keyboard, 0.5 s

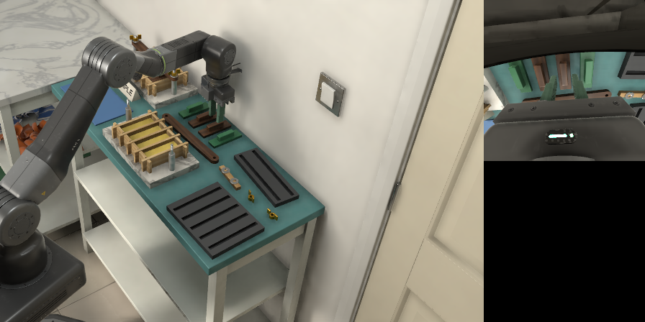R 7 1173 1523, 0 100 0, 60 0 -80, 30. Base. Camera 1234, 5 66 75, 100 -7 0

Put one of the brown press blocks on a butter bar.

> f14 w1 x1
